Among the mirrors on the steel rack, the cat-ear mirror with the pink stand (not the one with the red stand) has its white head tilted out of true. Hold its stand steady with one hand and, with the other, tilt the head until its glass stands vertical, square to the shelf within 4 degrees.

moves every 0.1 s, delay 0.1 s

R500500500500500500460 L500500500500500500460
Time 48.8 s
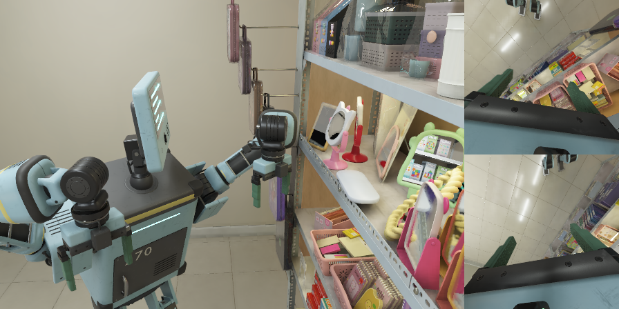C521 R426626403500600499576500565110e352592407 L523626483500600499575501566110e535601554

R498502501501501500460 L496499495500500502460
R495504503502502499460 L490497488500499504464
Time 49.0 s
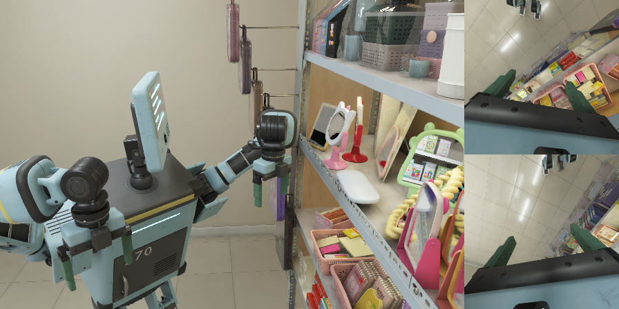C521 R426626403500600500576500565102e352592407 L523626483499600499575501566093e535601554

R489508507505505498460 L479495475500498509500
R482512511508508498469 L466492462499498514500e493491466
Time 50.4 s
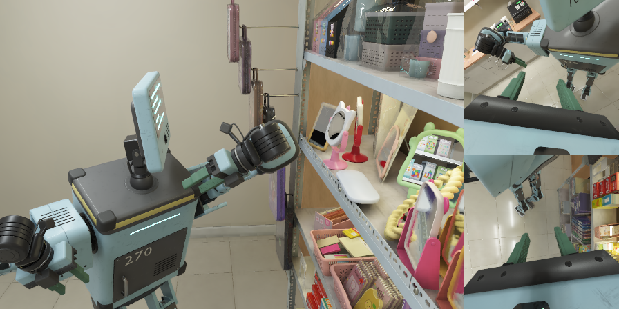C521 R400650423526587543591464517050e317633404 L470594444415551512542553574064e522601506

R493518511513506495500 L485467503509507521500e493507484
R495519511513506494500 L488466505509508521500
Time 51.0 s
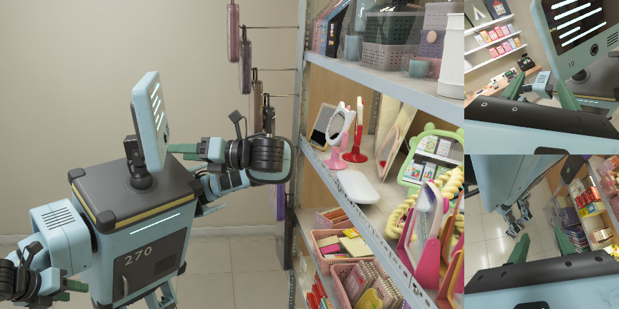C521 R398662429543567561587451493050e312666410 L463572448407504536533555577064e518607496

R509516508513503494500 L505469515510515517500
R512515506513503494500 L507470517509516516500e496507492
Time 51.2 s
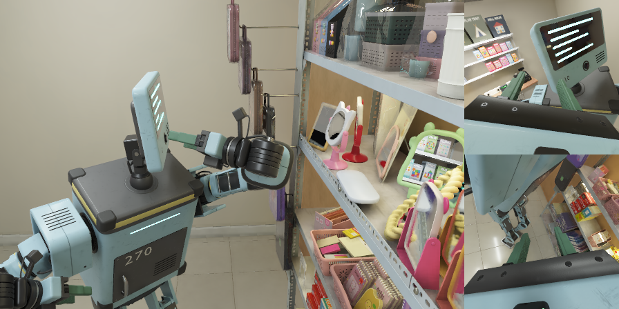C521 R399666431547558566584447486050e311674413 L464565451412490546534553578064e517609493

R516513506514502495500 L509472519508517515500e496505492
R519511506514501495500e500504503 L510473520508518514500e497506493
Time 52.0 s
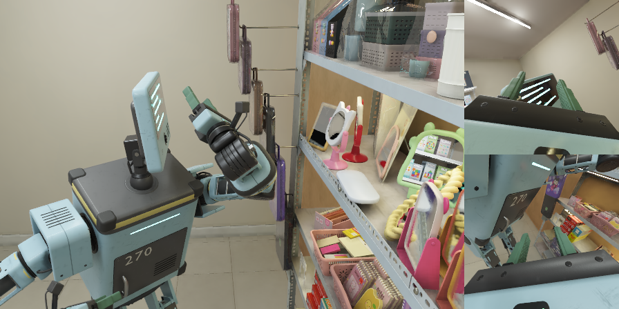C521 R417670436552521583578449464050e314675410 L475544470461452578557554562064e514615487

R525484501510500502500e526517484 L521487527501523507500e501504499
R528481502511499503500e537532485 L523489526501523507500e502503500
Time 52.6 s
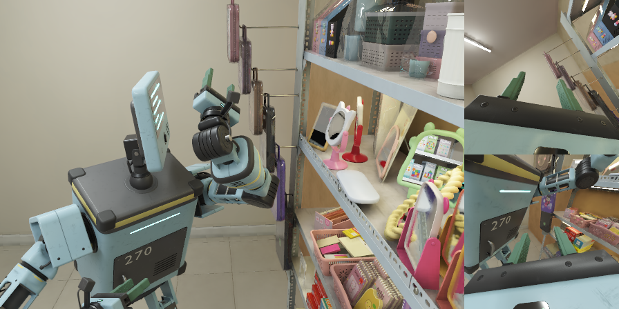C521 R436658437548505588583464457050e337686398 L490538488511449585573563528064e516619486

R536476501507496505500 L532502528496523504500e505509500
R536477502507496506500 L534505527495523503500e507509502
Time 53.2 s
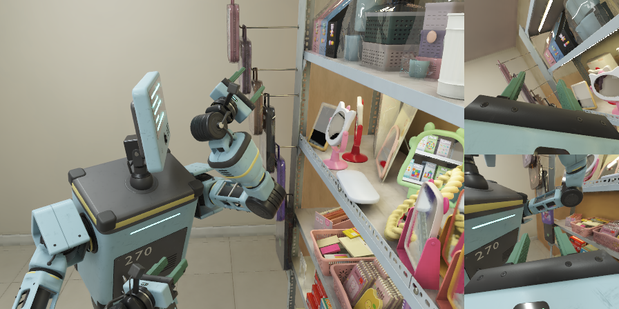C521 R460643438539497592590482461050e370687389 L513542505556460572572567481064e520627486

R537477502506497506500 L540522522489521500500
R537477503505497507500 L540525521487520500500
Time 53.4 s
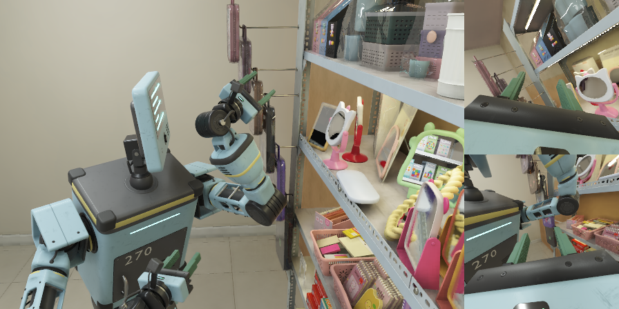C521 R468638438536494593592488463050e381684389 L522546510568466565567565464064e520631485

R537478503505497507500 L540528520486519500500
R536478503505497506500 L539532517485519501500e507520503
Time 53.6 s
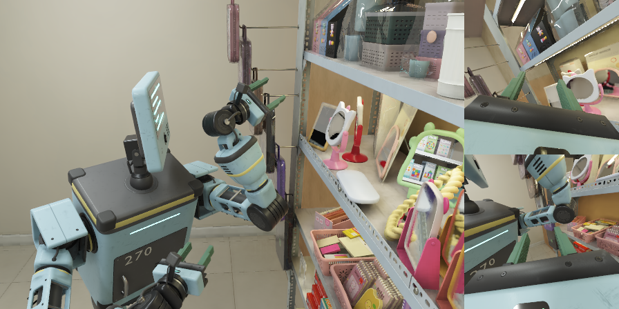C521 R476633439534493594594494465050e390680389 L530552514577472557561560448064e521636485

R536477503506497506500 L537536515484518501500
R537477504505497507500 L535538513483516501500
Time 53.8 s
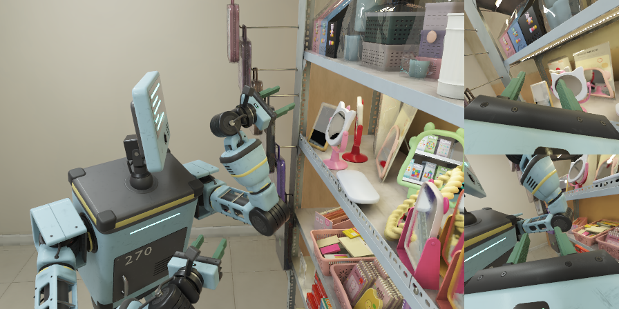C521 R484628440532491594595500468050e399676390 L539559518585478549552554434064e523641485

R537478504505498507500 L533542510482515502500
R537477505505498507500 L530544509481515503500e487527488
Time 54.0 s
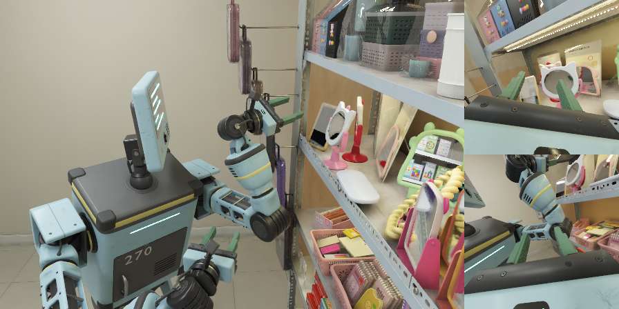C521 R492623440530489595595506470050e408672392 L546568521590485541543545422064e523646485

R537478505506498507500 L527546507480514503500e483527486
R536477505506498507500 L525548504480513504500
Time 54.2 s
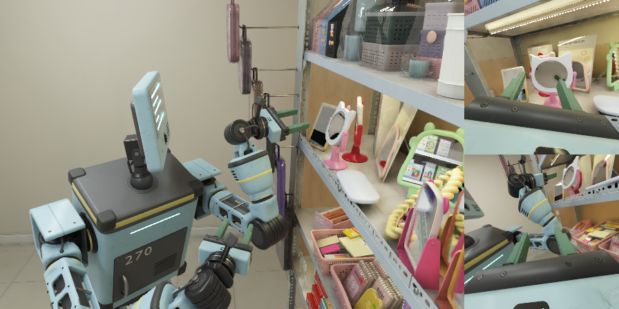C521 R500618442529487595595512473050e416666395 L553578522594492532533533412064e521652483

R536477505505498507500 L522548503480511505500
R535477505505498507500 L519547503481511506500
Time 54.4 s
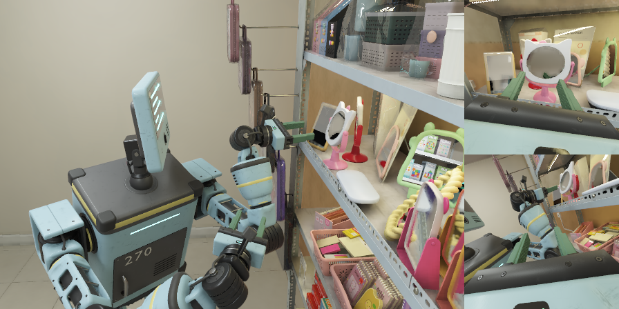C521 R508613442528484595595519475050e424661399 L558588523597499524523520405064e518658481

R528482505504499506500 L513539502485509505500
R518488504503500504500 L508527500489505503500
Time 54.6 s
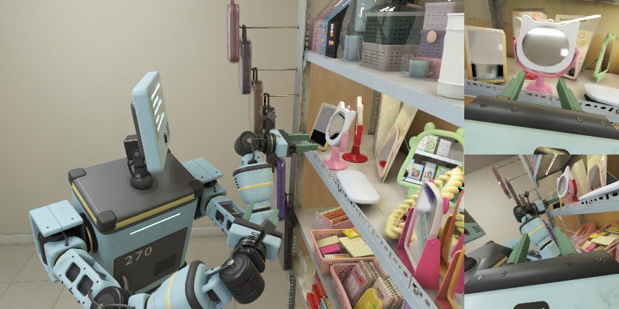C521 R515608444527482595594524478050e431654405 L562598524599506516515508401064e516662480

R509494502502500503500 L504515499494502502500
L501506500498501501500
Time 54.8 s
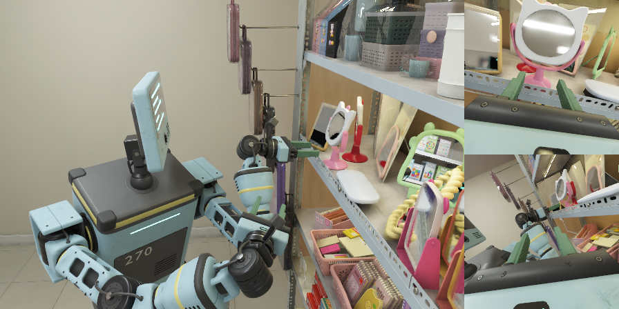C521 R518606445527481594594527478050e435650408 L563603524599508512512501401064e514665479

hold
hold
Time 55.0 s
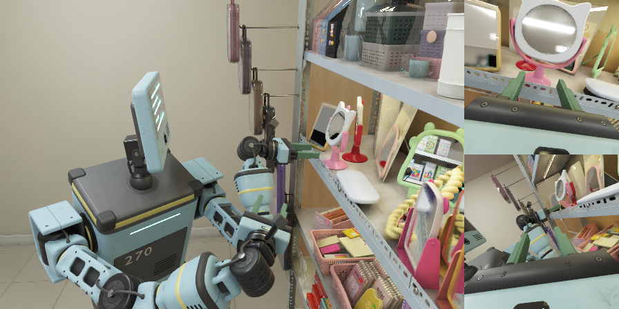C521 R519606445527481594594528479050e436649409 L563604524599509512512500401064e513666479

hold
L501499500
L506501500
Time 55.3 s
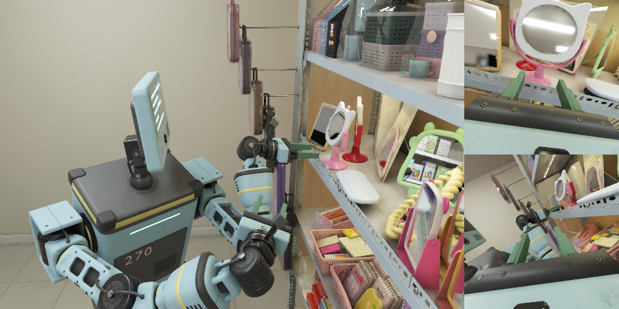C521 R519606445527481594594528478050e435649409 L563604524599509512512500401064e513666479

L513503502
R501500500 L523507504
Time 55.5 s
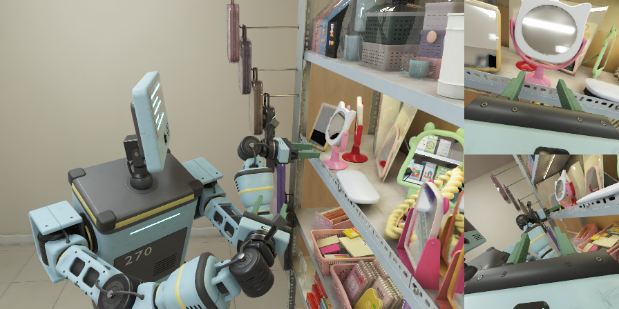C521 R519606445527481594594528478050e435649409 L564604524599509512512500401064e514666480

L529510506
L530511506
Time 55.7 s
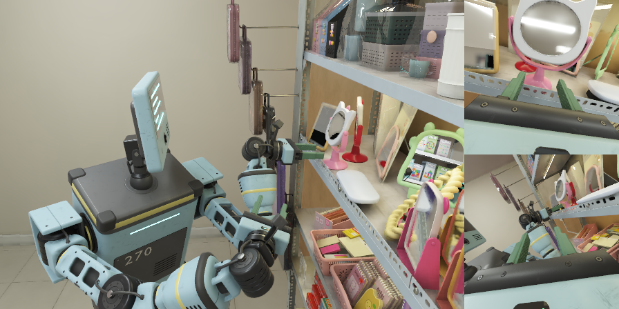C521 R519606444528481594594528478050e435649409 L569605525599509512512500401064e515668481

L527508505
L522505503
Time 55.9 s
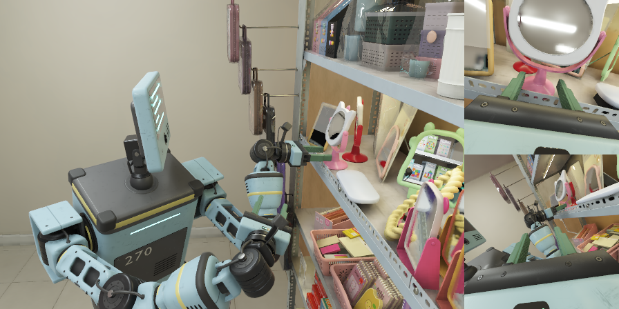C521 R519606445528481594593528478050e436649409 L575607526599509512512500401064e517671483

L518503503
L515502502
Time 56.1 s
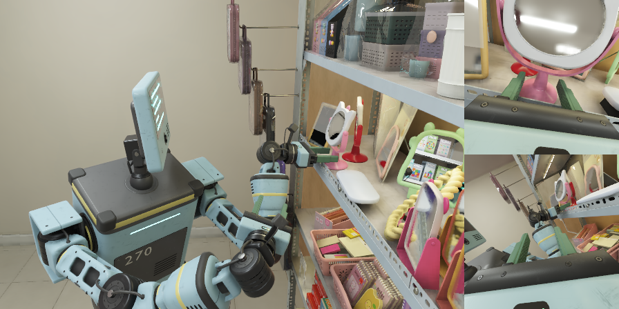C521 R519606445527481594594528478050e435649409 L580608527599509512512500401064e518672485

L512502501500500500460
L507502501500500500460
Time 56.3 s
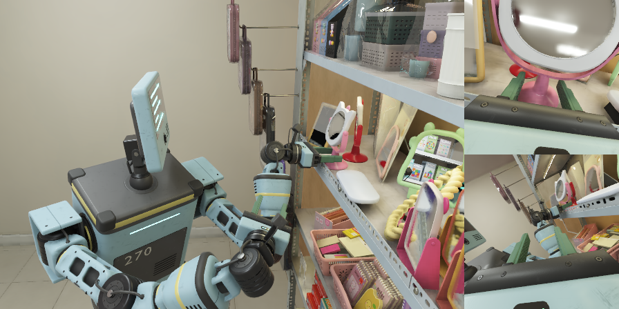C521 R519606445527481594594528478050e436649409 L583609527599509512512500401064e519672486

L502501500500500500460
L500501499500500500460
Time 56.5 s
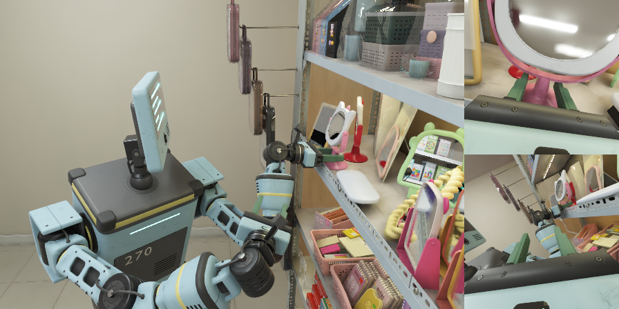C521 R519606445527481594594528478050e435649409 L585609528599509512512500401044e520672486

L500501499500500500470
hold
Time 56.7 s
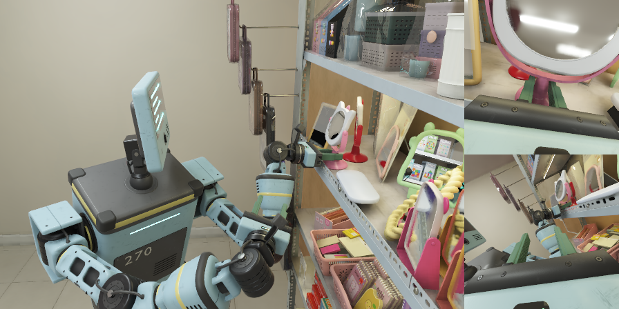C521 R519606445527481594594528478050e436649409 L585609528599509512512500401025e520672486

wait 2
L500494500
L500487500
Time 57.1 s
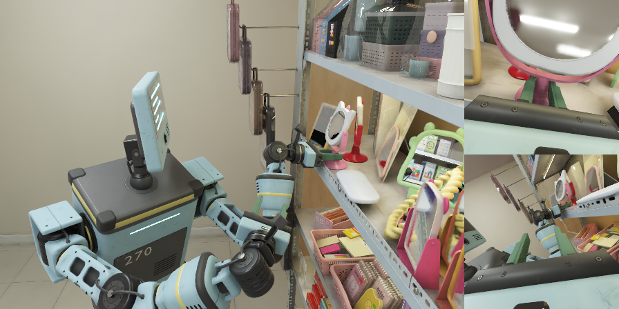C521 R519606445527481594594528478050e436649409 L585609528599509512512500401025e520671486

L499478500
L499474500
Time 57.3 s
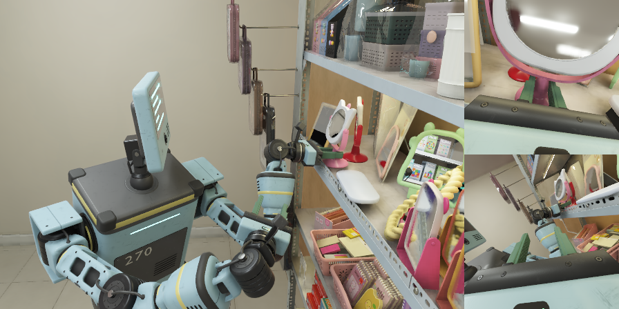C521 R519606445527481594594528478050e436649409 L585606528599510512512500401025e521667486

L499476500
L499483500
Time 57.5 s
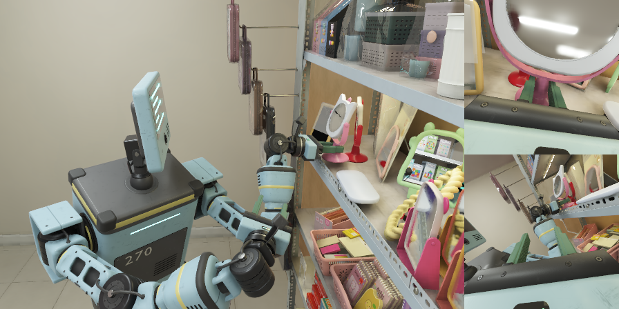C521 R519606445527481594594528478050e436649409 L585601528599509512512500401025e522664486

L500492500
L500497500
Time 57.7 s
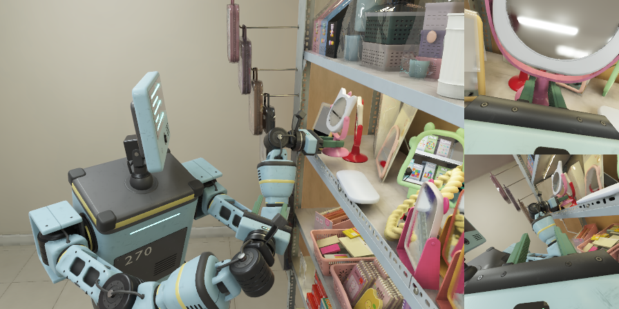C521 R519606445527481594594528478050e436649409 L585597528599509512512500401025e523661486

hold
hold
L494497496500500499500
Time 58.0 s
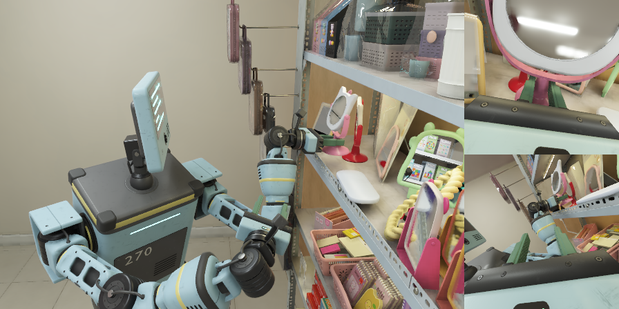C521 R519606445527481594594528478050e436649409 L585597528599509512512500401025e523660486

L487495491
L475494484500499499500e490501492
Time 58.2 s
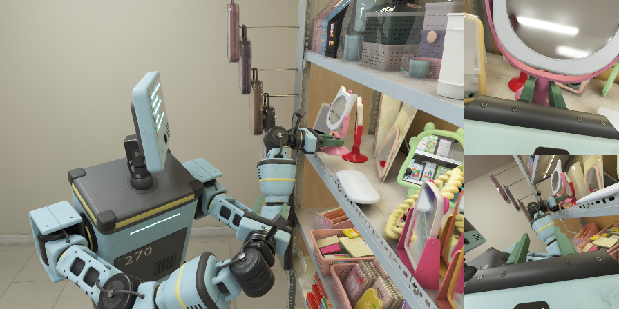C521 R519606445527481594594528478050e436649409 L584596527599509512512500401025e523660485

L464495478500499499500
L458502475500499499500
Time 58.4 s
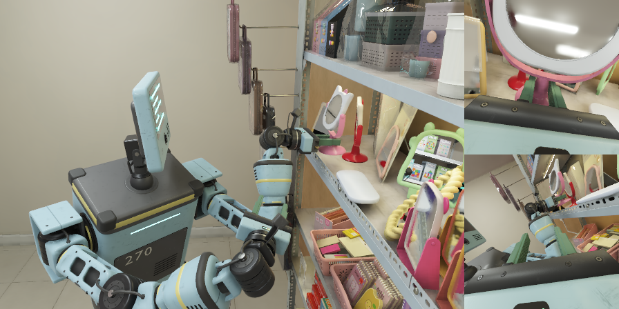C521 R519606445527481594594528478050e435649409 L579595524599508512512500401025e521660484

L457509474500500499500
L459516473500501499500
